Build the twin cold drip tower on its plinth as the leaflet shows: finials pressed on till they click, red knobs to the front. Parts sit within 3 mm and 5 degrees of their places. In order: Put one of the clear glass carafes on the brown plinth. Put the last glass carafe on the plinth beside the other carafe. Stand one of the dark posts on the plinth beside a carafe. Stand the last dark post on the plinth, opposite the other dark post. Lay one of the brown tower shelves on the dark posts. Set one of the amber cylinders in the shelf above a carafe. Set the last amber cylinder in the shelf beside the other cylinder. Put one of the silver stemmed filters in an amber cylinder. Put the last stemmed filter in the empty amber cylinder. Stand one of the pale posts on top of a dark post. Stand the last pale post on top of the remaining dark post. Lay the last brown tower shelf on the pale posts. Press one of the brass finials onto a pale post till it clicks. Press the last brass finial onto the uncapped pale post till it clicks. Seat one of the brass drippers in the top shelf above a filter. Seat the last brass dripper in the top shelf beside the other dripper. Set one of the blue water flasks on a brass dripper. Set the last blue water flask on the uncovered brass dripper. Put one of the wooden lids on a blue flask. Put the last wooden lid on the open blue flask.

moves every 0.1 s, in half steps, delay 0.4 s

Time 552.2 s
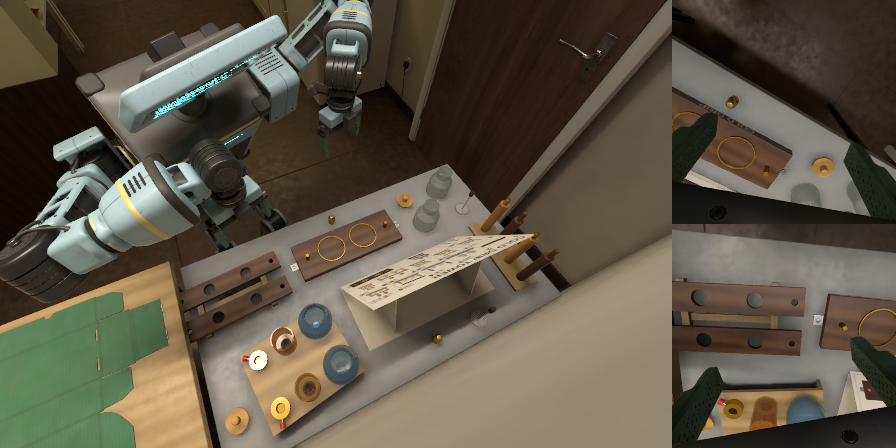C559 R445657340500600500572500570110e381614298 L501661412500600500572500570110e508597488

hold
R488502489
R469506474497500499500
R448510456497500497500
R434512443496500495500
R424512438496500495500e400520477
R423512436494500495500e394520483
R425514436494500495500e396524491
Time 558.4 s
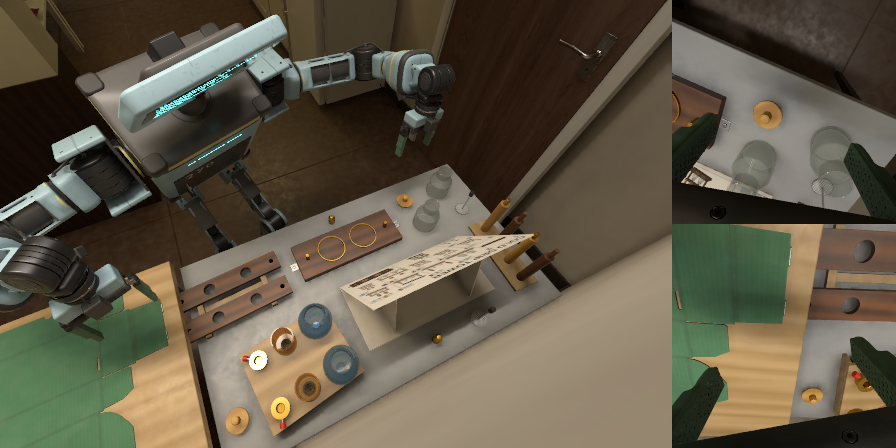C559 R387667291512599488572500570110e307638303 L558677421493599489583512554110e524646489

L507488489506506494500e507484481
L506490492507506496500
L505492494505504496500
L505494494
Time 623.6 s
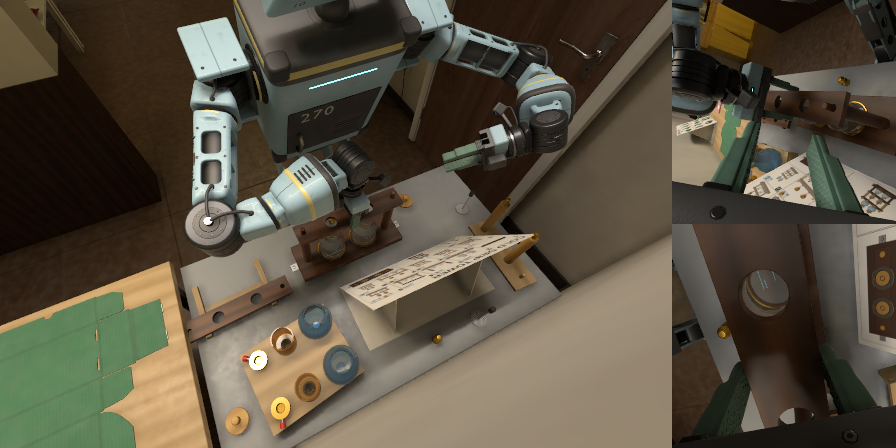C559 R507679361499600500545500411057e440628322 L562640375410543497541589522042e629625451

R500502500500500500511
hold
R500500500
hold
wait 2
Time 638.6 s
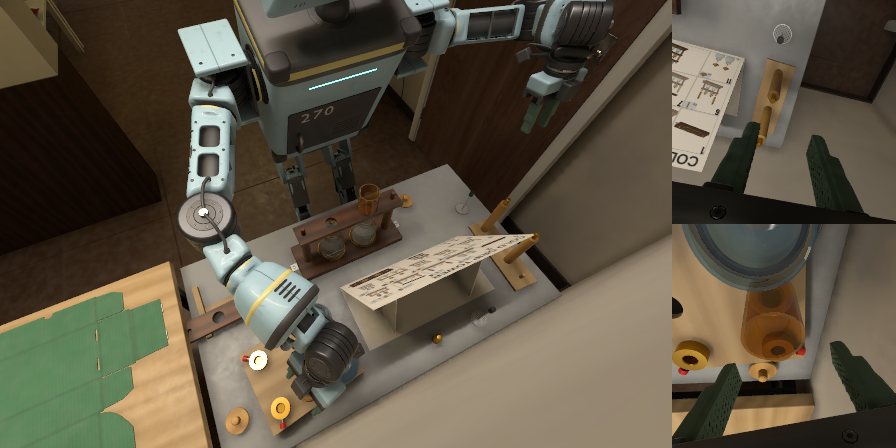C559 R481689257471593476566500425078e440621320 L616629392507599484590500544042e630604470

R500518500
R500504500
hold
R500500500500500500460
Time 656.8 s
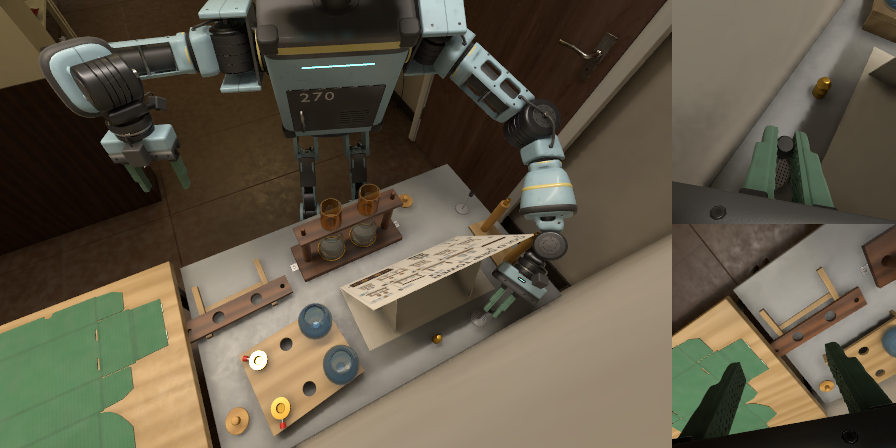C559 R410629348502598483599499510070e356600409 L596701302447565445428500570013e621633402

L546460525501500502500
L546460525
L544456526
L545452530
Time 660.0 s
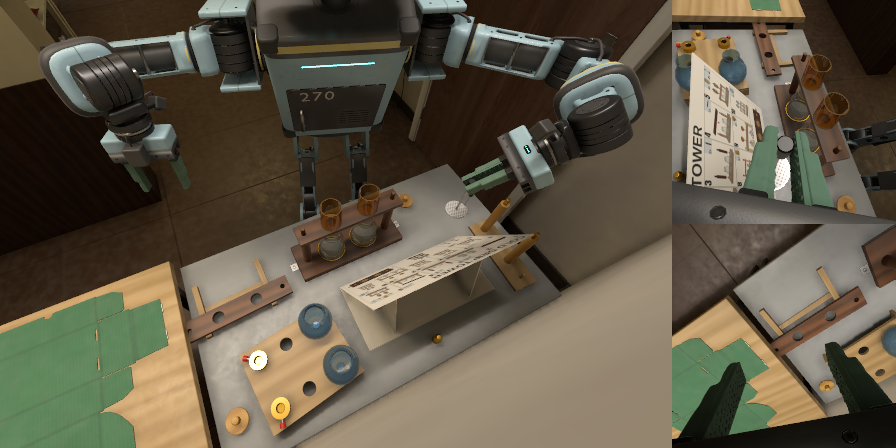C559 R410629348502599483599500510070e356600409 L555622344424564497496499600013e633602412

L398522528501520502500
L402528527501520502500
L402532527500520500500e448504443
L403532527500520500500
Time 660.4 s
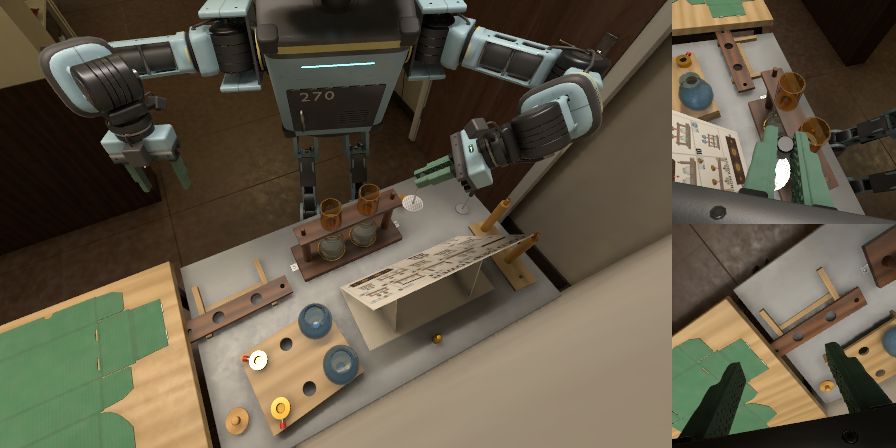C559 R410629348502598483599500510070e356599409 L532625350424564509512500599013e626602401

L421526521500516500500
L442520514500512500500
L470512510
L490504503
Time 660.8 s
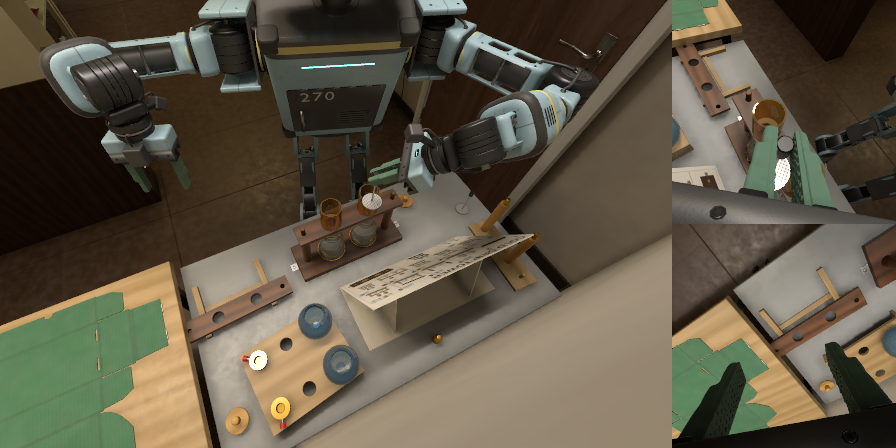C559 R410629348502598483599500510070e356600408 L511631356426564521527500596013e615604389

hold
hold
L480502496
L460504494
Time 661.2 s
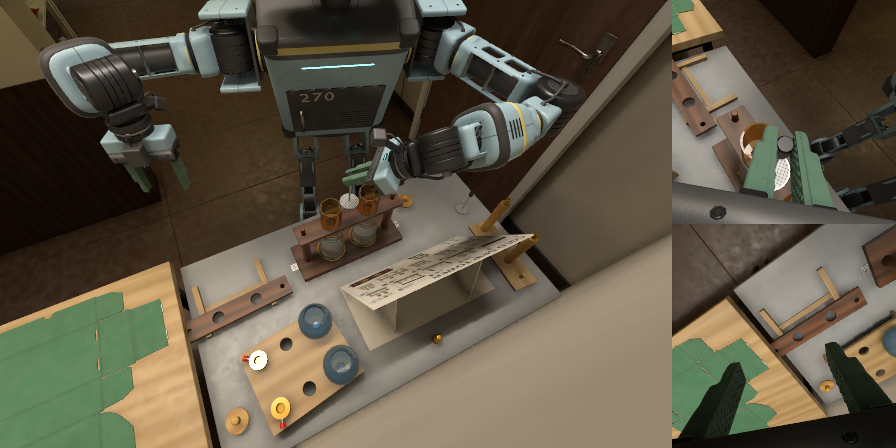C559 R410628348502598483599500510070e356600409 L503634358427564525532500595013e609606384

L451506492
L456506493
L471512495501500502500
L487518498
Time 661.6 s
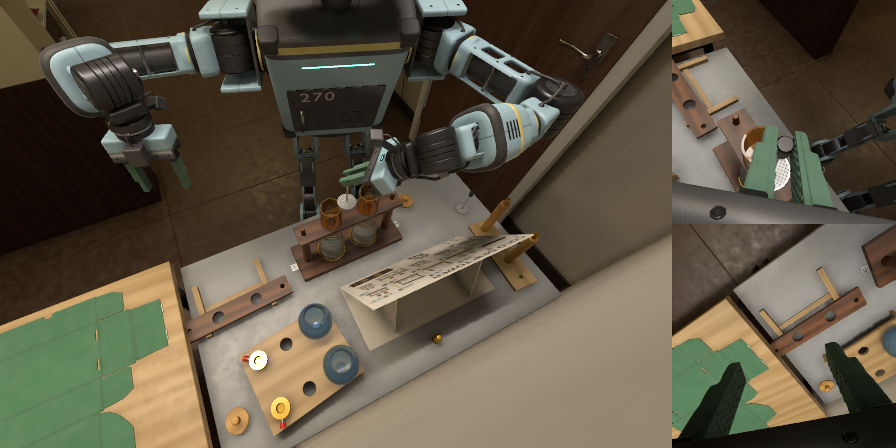C559 R410628348502598483599500510070e356600409 L499634358427564525532500595013e606606382

L497520499e497504499
L500518500
hold
hold
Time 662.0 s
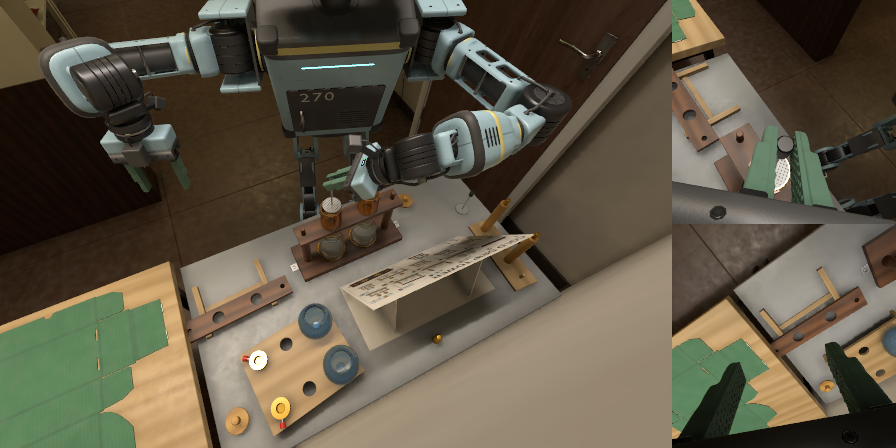C559 R410629348502598483599500510070e356600409 L492637357427563525532499595013e601607379

L500500500
hold
L500504500
L500524500
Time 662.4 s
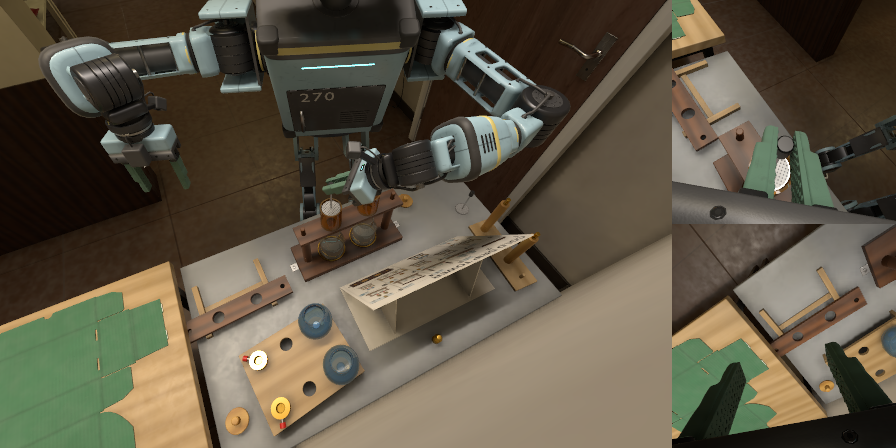C559 R410629348502598483599499510070e356600409 L492639357427563525532500595013e601608379

L500548500
L500560500500500500500
L501558497
L499546498
L500532500
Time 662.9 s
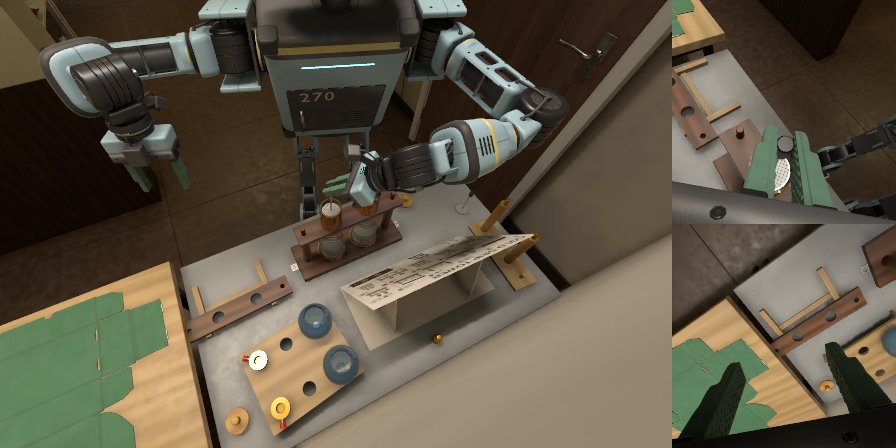C559 R410629348502598483599499510070e356600409 L492644357427563525532499595013e601611379

L500516500
hold
hold
L500502500500500500519
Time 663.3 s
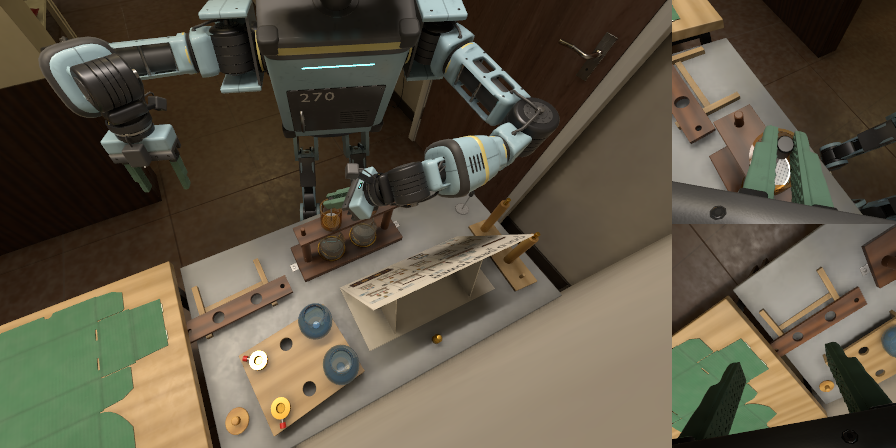C559 R410628348502598483599499510070e356600409 L492654357427563525533500595013e600616379

L500500500
hold
hold
hold
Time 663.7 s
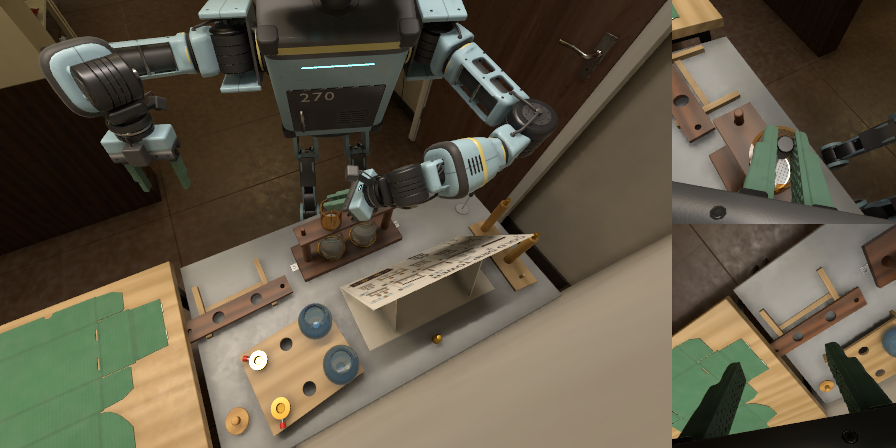C559 R410629348502598483599499510070e356600409 L492655357427563525532500595013e600616379

hold
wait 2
L500472500
L501440502499500498500e501460497
L501418504498504494500e496442493
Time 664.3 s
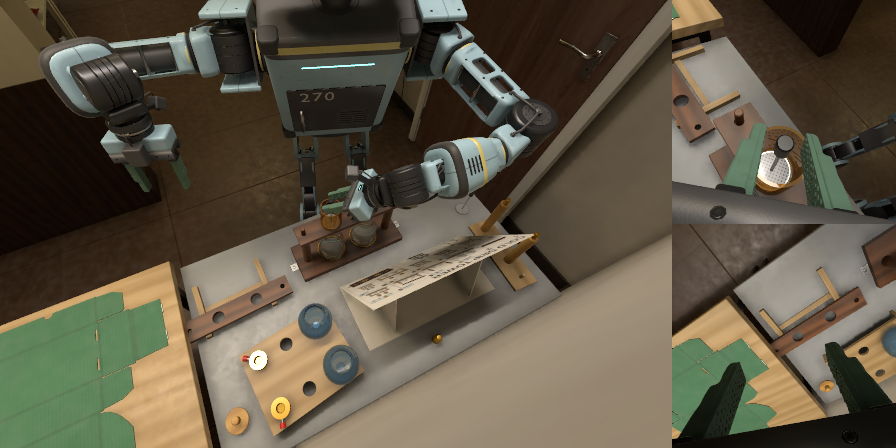C559 R410628348502598483599499510070e356600409 L492655357427563525533500595032e600616379

L508410506497508490509e494438494
L533428523494514487500e513446506
L560450544491516486500e537454524
L582478560491516486500e556470539
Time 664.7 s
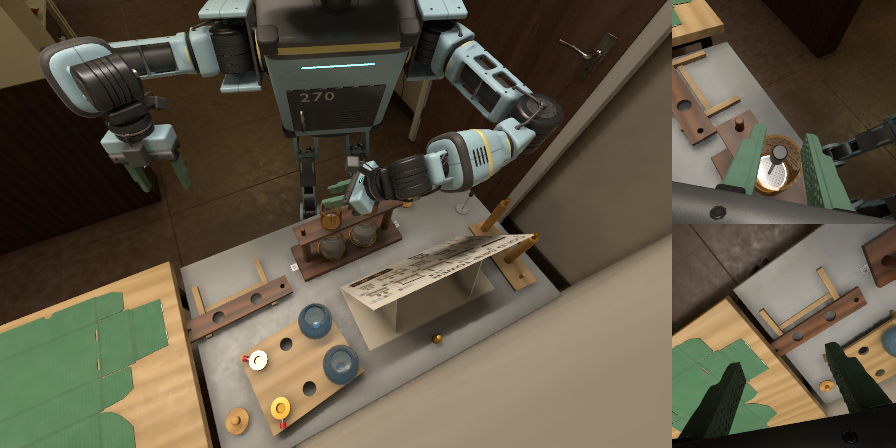C559 R410628348502598482599500510070e356600409 L492644357428565525533500594032e600609379

L592494565493514485500
L595504566493514485500
L593506567491516486500
L593504567491516486500
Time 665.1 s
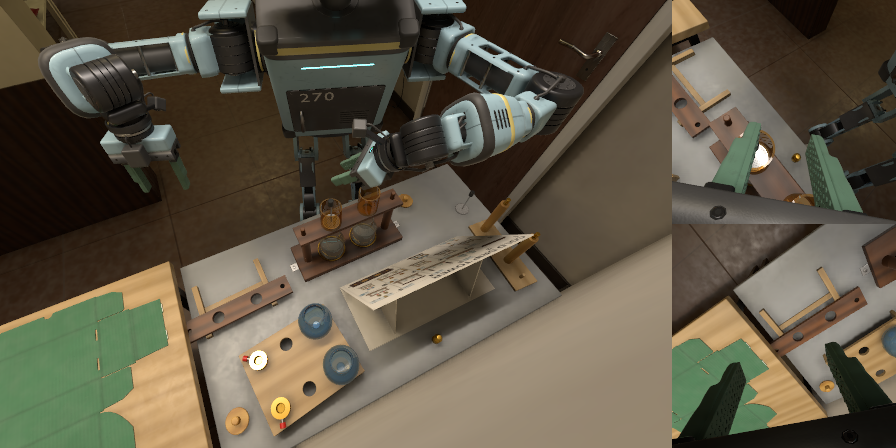C559 R410629348502598483599499510070e356600409 L504632365438573529543501590041e607599383

L595504566493516485500e557492568
L597506566493516485500e558492576
L596510564493514483500
L600518558493516483500
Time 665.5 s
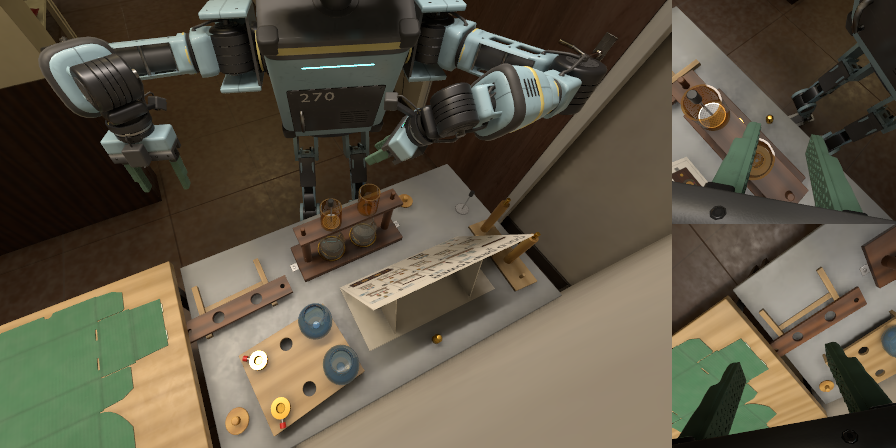C559 R410629348502598483599499510070e356600409 L524633379449581529552502585041e621598396

L603526547491516484500
L603538534489516487500
L603548526488516487500
L598558513488516487500
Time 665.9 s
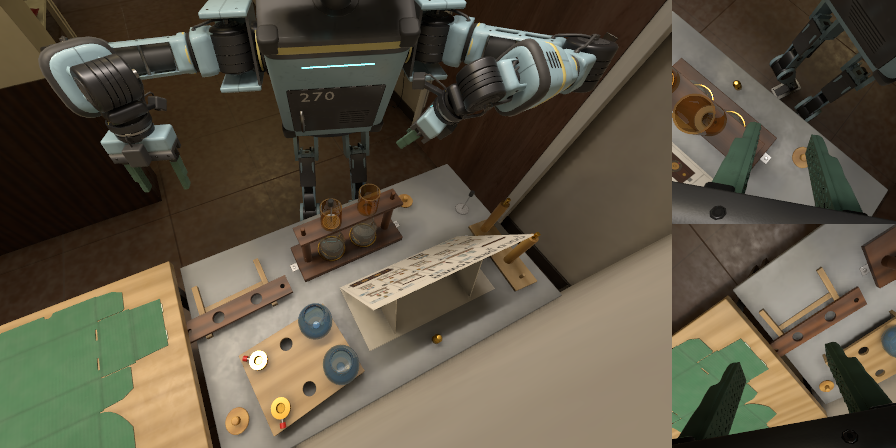C559 R410629348502598483599499510070e356600409 L545635392461587529561501579041e633598413

L597566503488516487500
L595570495488516489500
L592570492488514489500
L592570492488514487500
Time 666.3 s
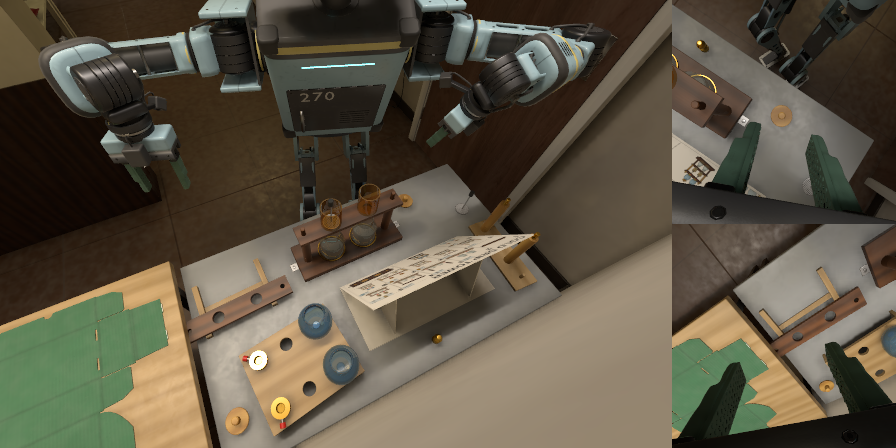C559 R410628348502598483599499510070e356600409 L566644398472593524570502571041e641603433

L593570489486514488500
L593572489486514490500
L593572489486514490500
L594572491486514488500
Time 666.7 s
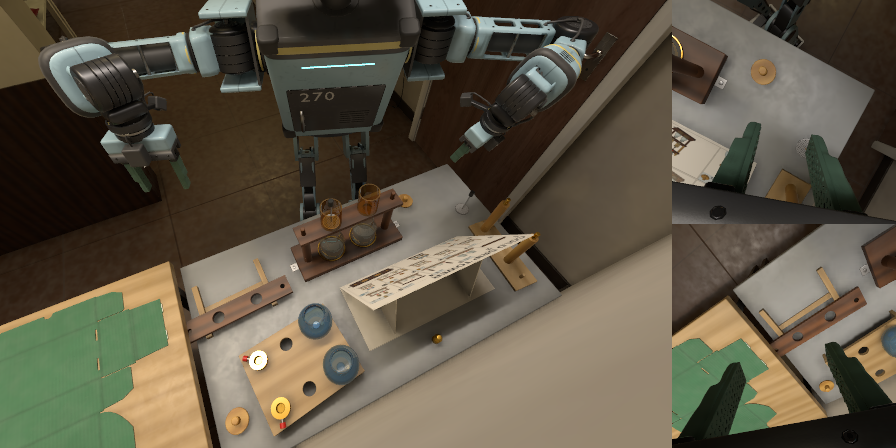C559 R410628348502598483599499510070e356600409 L586659397482597518578502563041e643606448

L591570490486514488500
L591570490488514489500
Re500498500 L589566490488512489500e498506520
L575558493489512491500
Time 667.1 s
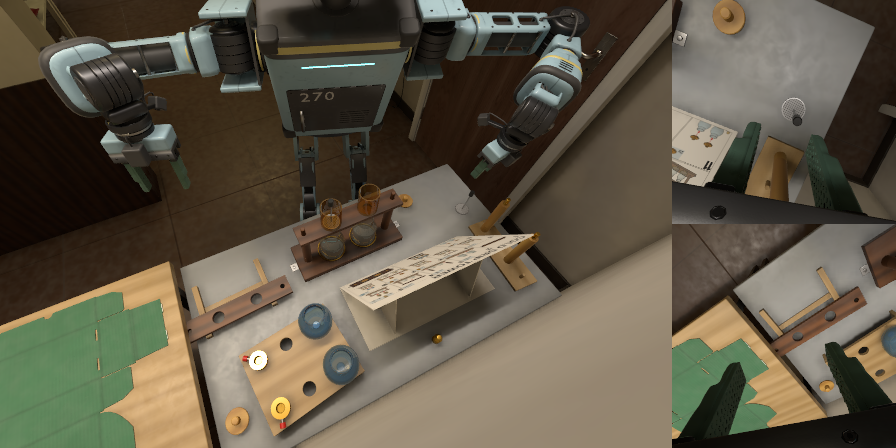C559 R410628348502598483599499510070e356600409 L606674394491599510584502554041e642606458

L557542494489510493500
L532522496
hold
L499502498499500498500
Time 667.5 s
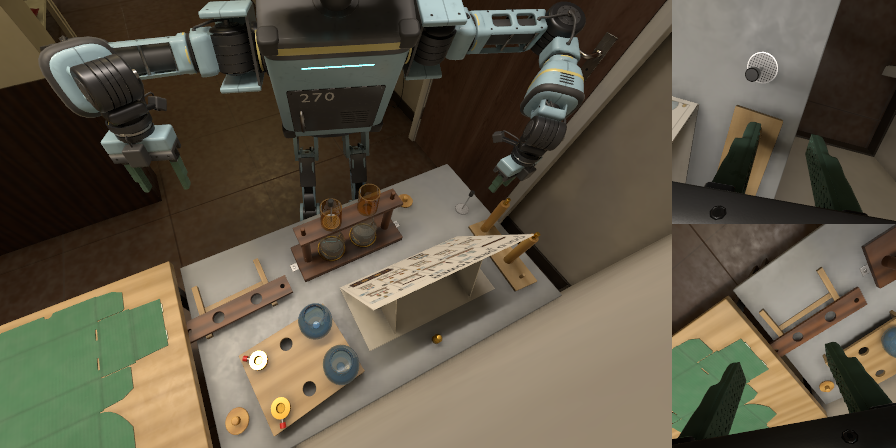C559 R410629348502598483599500510070e356600409 L624688393498600502589501545041e642607462

L498500501
hold
hold
B499495500
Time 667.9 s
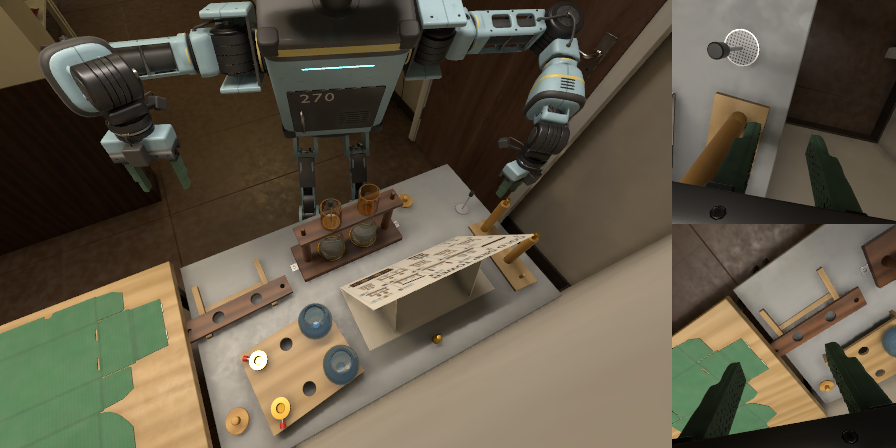C559 R410628348502598483599500510070e356599409 L628691392500600500590500543041e642607462

B496488501
B493480501
B490473501
B489470501
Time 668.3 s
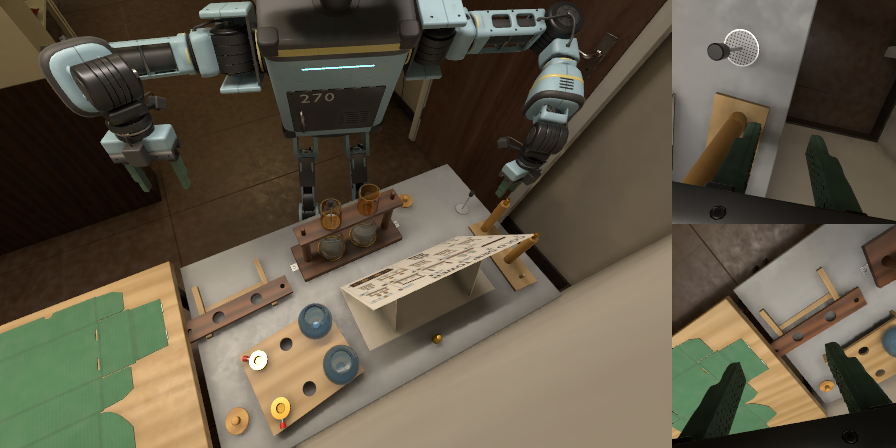C559 R410628348502598483599500510070e355599409 L627691392500600500590500543041e641607463

B489470501
B490472501
B492478501
B495485500
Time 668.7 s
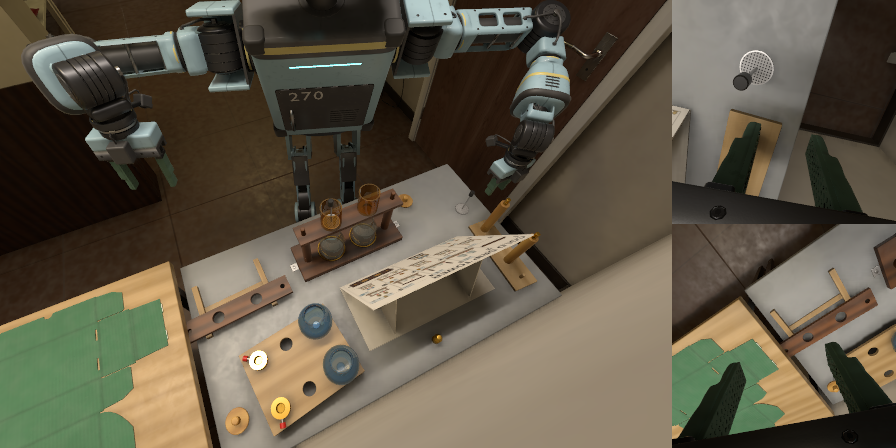C559 R399629350502598483599500510070e345599411 L616691396500600500590500544041e630607466

hold
hold
hold
hold
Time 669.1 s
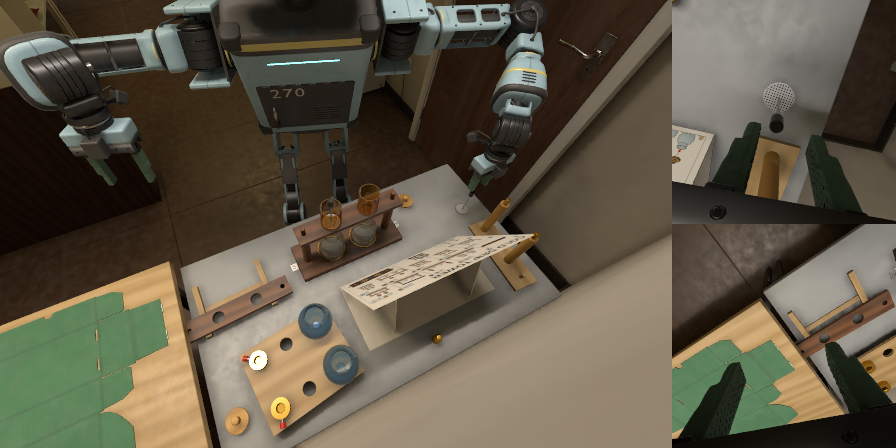C559 R388629353503598482599499511070e334599413 L606690398501600500590500544041e620607469

hold
hold
hold
hold
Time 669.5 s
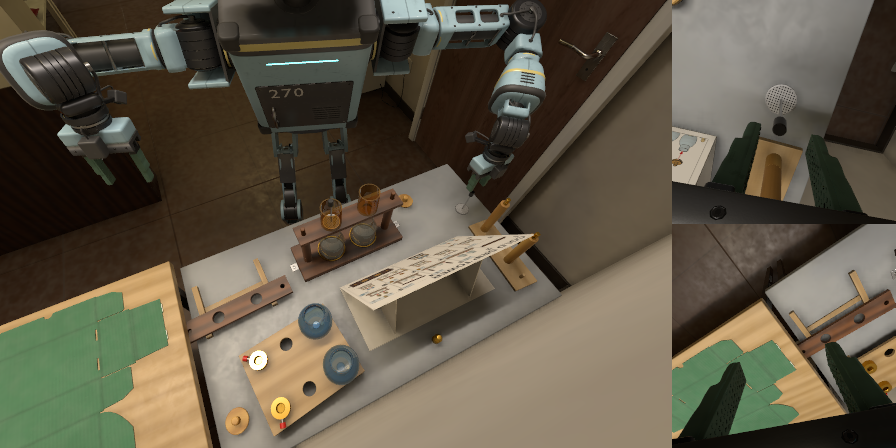C559 R389628352502598483599500511070e334599413 L607691398500600500590500544041e620607468

L501516496
L499530492
L500540494
L499540496
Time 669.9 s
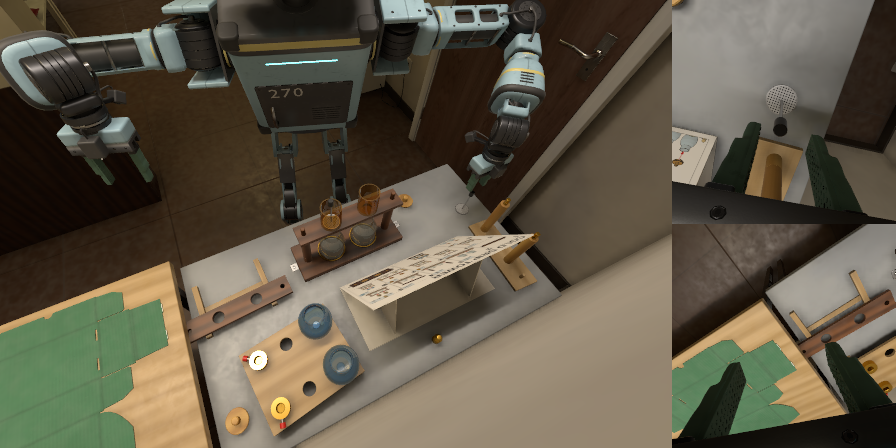C559 R389628353502598483599500511070e334599413 L606691398500600500590500544041e620607468

L500534500
L500526500500500500500
L500516500
hold
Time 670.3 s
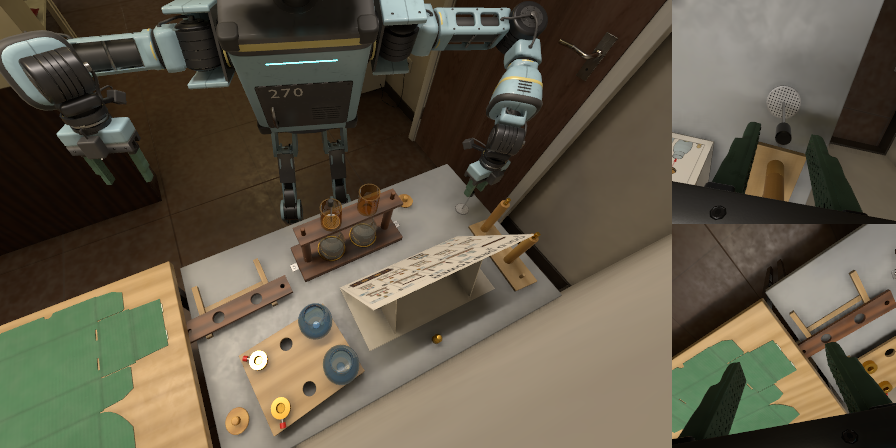C559 R389629352502598483599500511070e334599413 L606698397500600500590500544041e621608464

hold
L500500500500500500460
hold
hold
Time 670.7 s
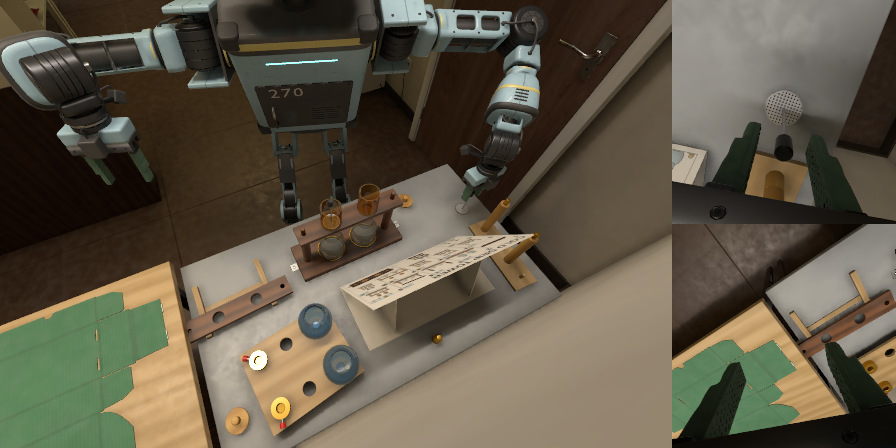C559 R389628353502598483599500511070e334599413 L606702397500600500590500544041e621609462

hold
hold
hold
hold
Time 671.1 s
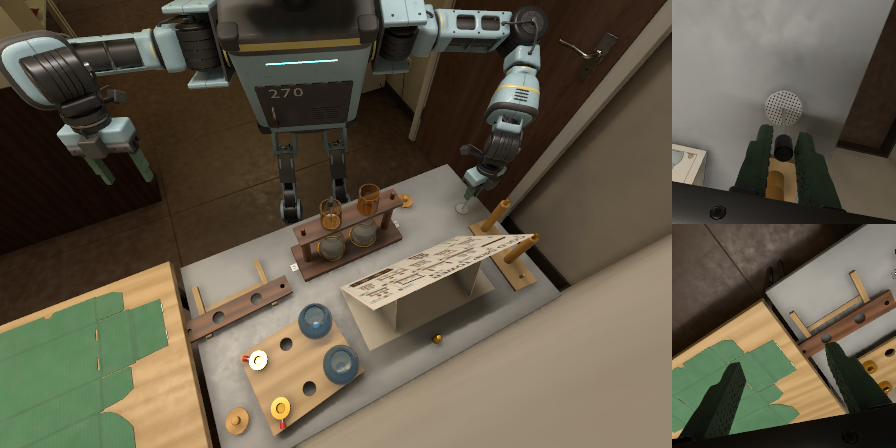C559 R389628353502598483599500511070e334599413 L606702397500600500590500544013e621609462

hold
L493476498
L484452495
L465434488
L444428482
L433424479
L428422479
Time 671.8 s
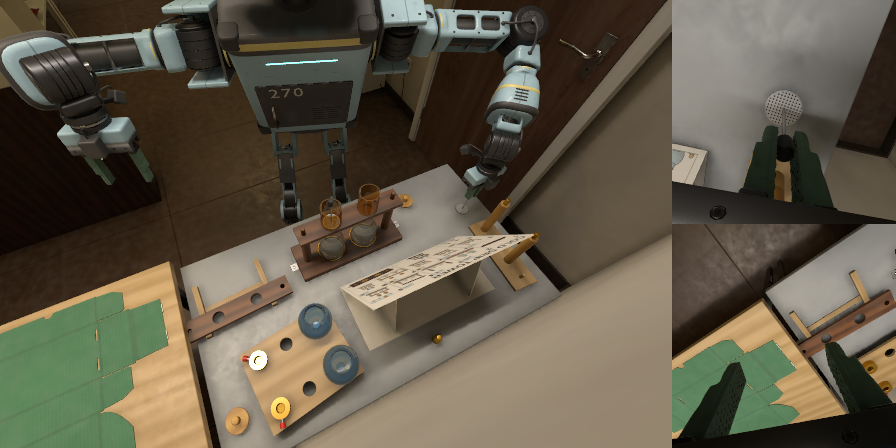C559 R389628352502598483599500511070e334599413 L605699396500600500590500544013e621608464

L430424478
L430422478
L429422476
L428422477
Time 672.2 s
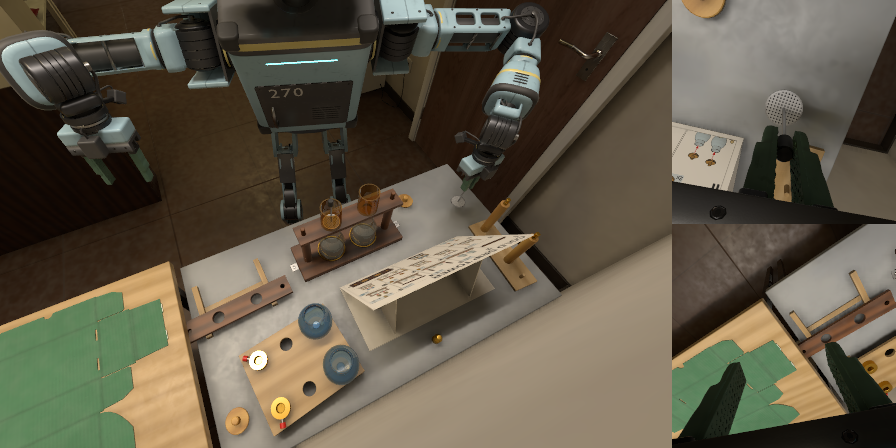C559 R389628353502598483599500511070e334599413 L593683393501600500590500544013e621608461

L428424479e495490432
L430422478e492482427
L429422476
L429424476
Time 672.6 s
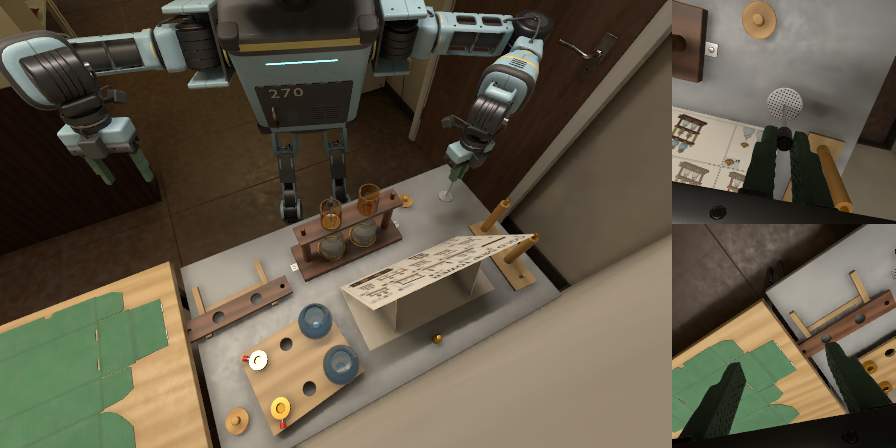C559 R389628353502598483599500511070e334599413 L578666388501600500590500544013e621608450

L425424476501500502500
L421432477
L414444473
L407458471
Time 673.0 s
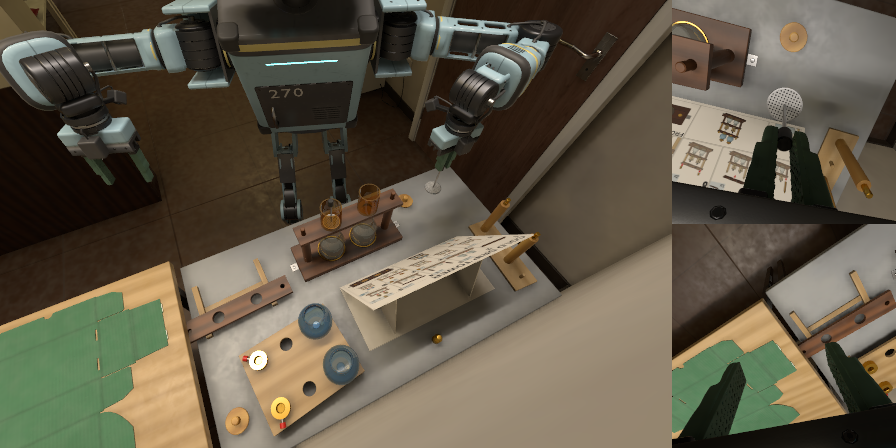C559 R389629353502598483599500511070e334600413 L563649383501600500590500544013e618603433

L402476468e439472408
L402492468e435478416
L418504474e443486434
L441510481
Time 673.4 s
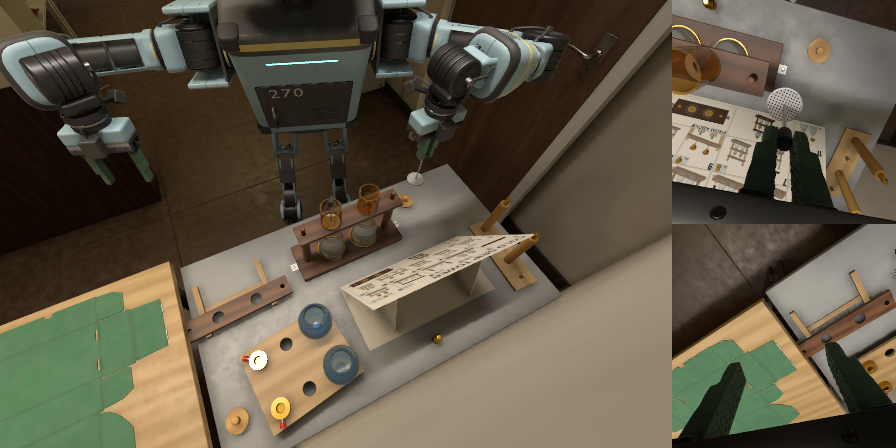C559 R389628353502598483599500511070e334600413 L545636377500600500590500544013e608598413

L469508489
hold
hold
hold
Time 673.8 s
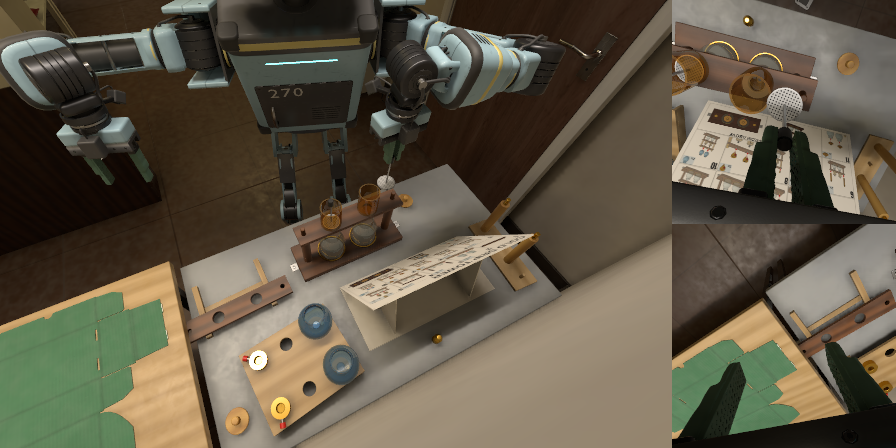C559 R389629352502598483599500511070e334600413 L526635371500600500590500544013e596594398

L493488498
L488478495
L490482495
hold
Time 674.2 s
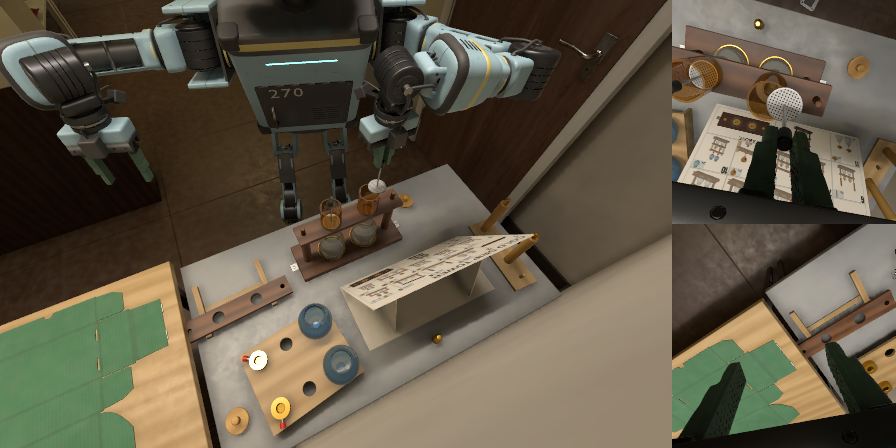C559 R389628353502598483599500511070e334599413 L524635370500600500590500544013e595594397

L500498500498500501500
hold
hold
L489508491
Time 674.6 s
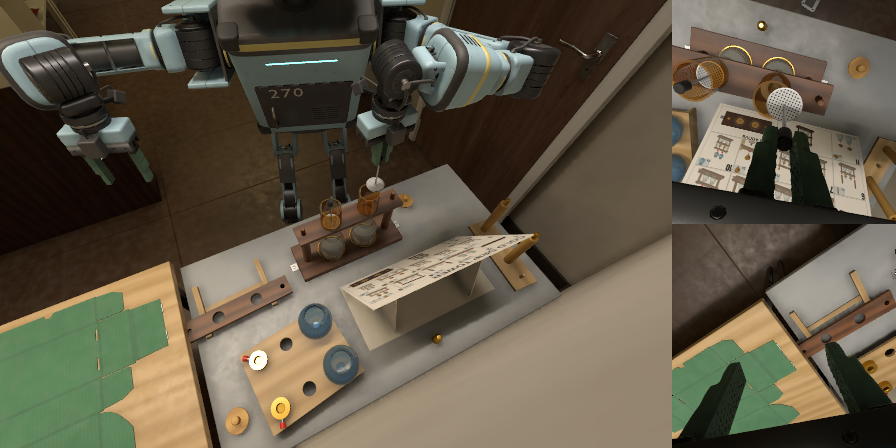C559 R389629353502598483599500511070e334599413 L522632370500600500590500544013e593593396

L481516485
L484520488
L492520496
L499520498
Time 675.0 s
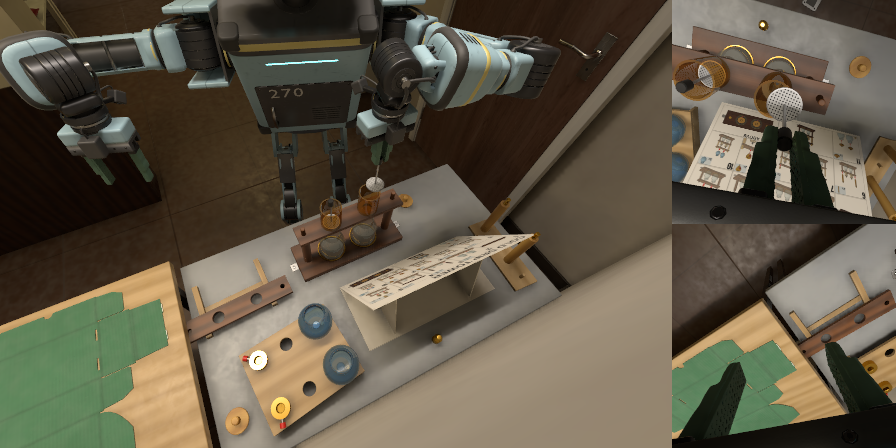C559 R389628353502598483599500511070e334599413 L522632370500600499590501544013e593593395

L502516499
L500510500
hold
hold
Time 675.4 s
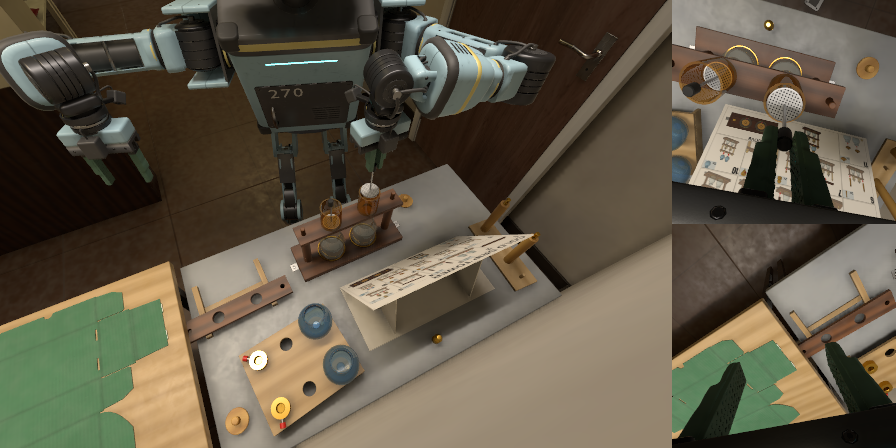C559 R389629353502598483599500511070e334599413 L519636368500600499590501544013e591595393

hold
L500524500
L500548500
L502562499
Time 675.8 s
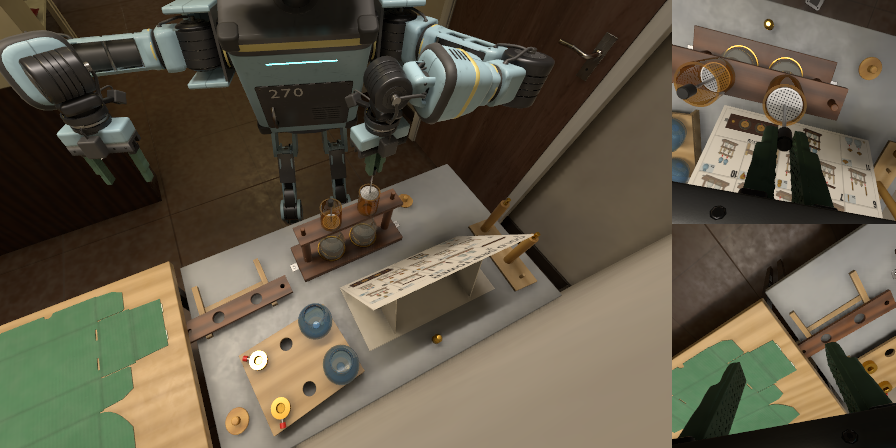C559 R389628353502598483599500511070e334599413 L519638367500600499590501544013e591595393

L501558497
L500548500
L500530500
L500514500
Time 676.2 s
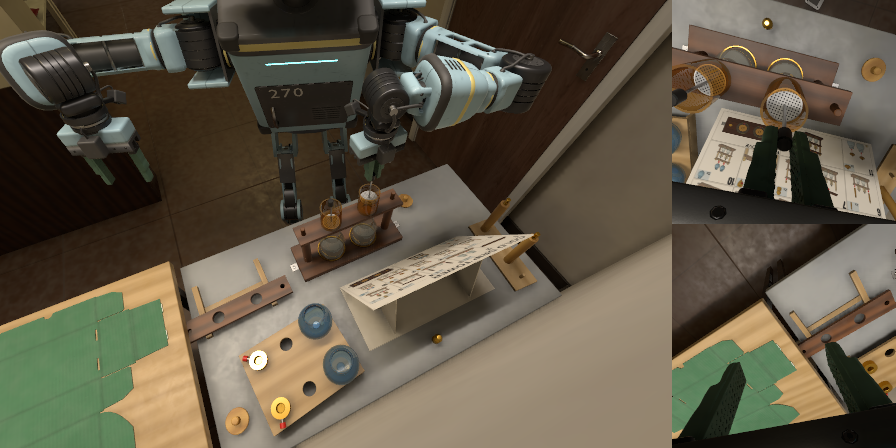C559 R389629353502598483599500511070e334600413 L519646367499600499590501544013e592600393

hold
hold
L500502500500500500519
hold
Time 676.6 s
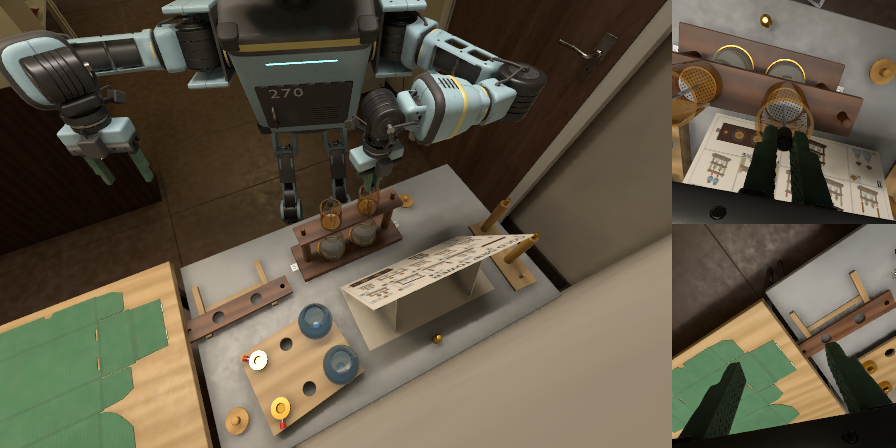C559 R389628353502598482599500511070e334599413 L519653367499600499590501544013e592604393

L500500500
hold
hold
hold
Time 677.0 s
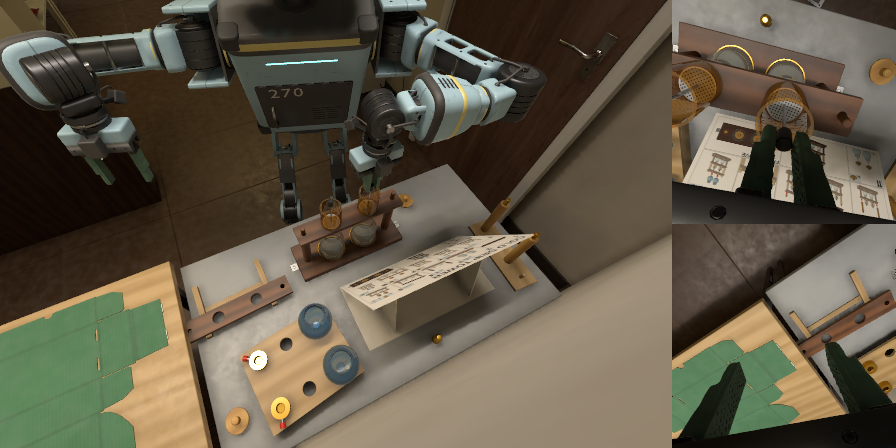C559 R389629353502598483599500511070e334600413 L519654368500600499590501544030e592604393

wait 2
L502474499e501480502
L508450499e504470505
L534446495e519472521
L564460490502500499519
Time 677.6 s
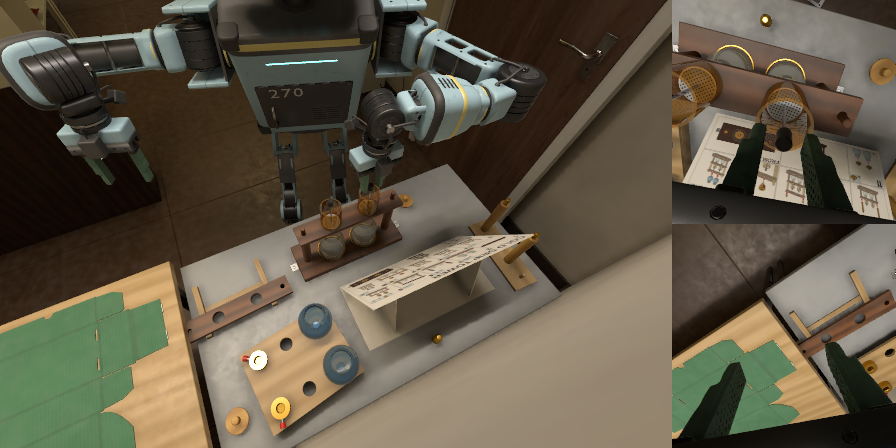C559 R389628353502598483599500511070e334599413 L519653367500600499590501544032e592604393

L587472485
L600488483
L604492484
L604492484500500500500
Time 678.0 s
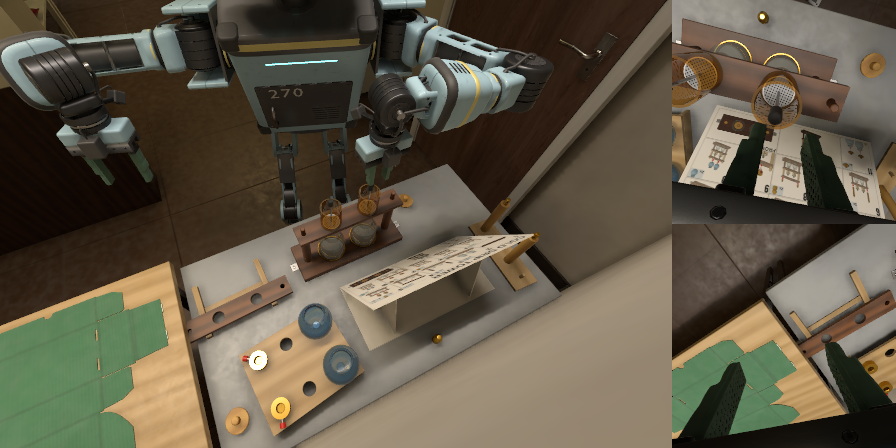C559 R389628353502598482599499511070e334599413 L526643366500600499590501544034e596598398

L601492482e537498557
L603492482
L601492482
L604494484
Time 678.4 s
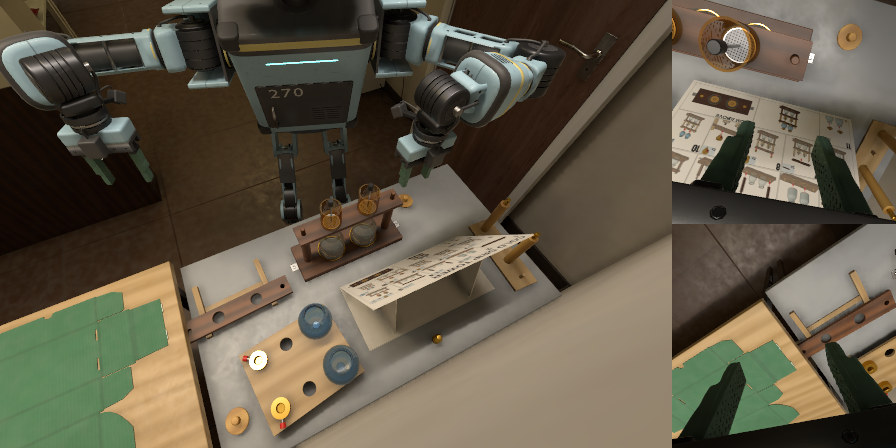C559 R389629353502598483599499511070e334599413 L548641363499600500590501544051e607600411

L603494482
L603494482
L603500482500500500500
L601508482
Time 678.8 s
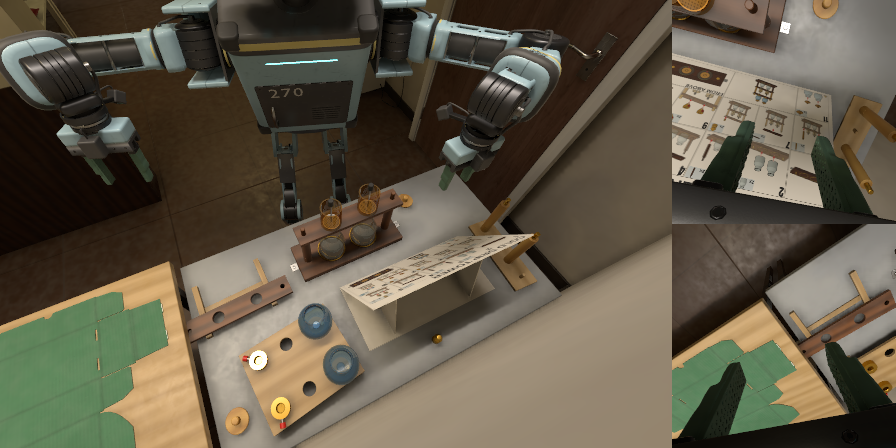C559 R389628353502598483599499511070e334599413 L571639359500600500590501544051e613601421

L600522483e506502513
L596534484e504504513
L589548484e502510508
L583560484
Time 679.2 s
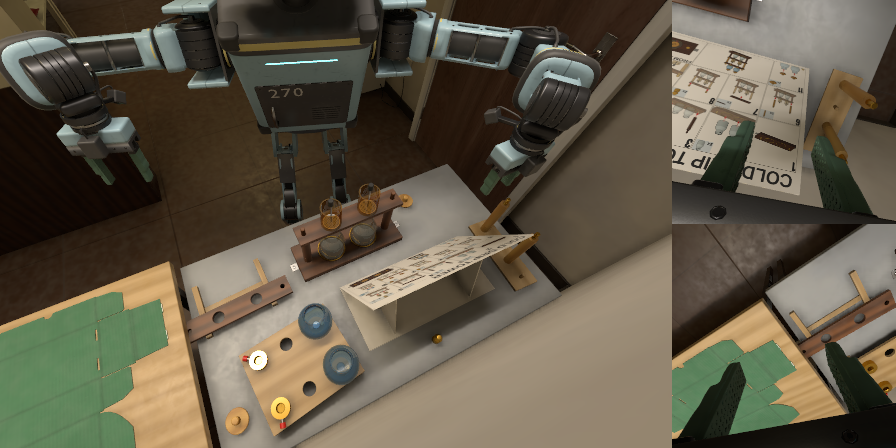C559 R389628353502598483599499511070e334599413 L593639355499600500590501544051e615602426

L573576485
L567576485
L563582486
L561582487
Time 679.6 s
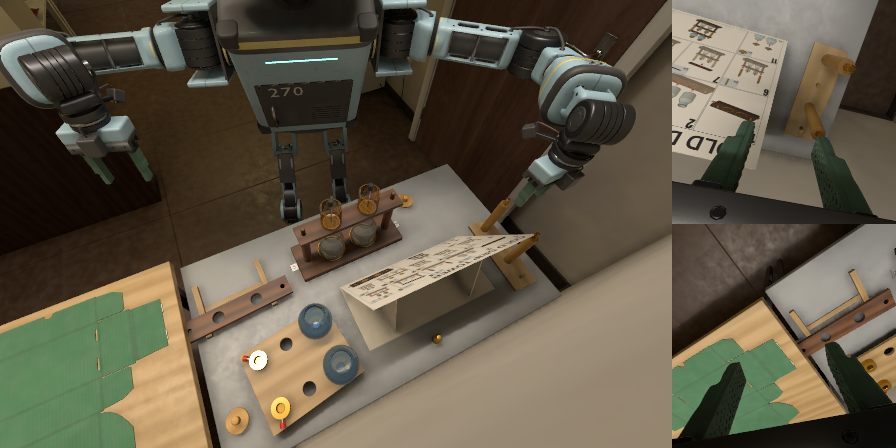C559 R389629353502598483599500511070e334599413 L613650352499600500590500544051e616604428

L551568490
L536550493
L520528496
hold
